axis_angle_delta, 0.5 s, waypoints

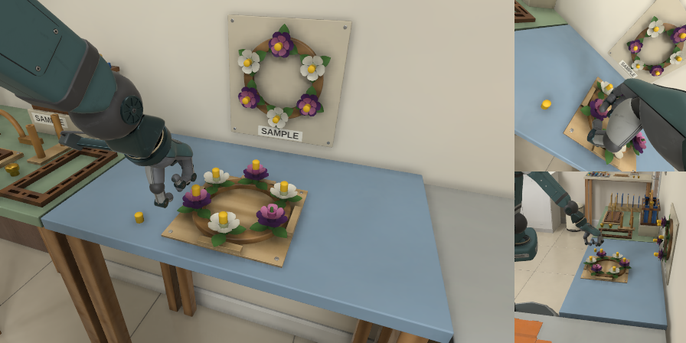R 454 -161 74, 0 -1 -100, 92 -40 0, 8, tips 17 30 107, 18 64 108, 6 44 74. Base. Camera -1 -280 407, 85 -4 -52, -4 -100 2

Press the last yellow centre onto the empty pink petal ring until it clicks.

position: 2.6 7.8 -4.7; rotation: 0.03 -0.04 1.00 10.2; thumb: 0.0 0.0 0.0; index: 0.0 0.0 0.1; middle: 0.0 0.0 0.0
base: 0.0 0.0 0.0
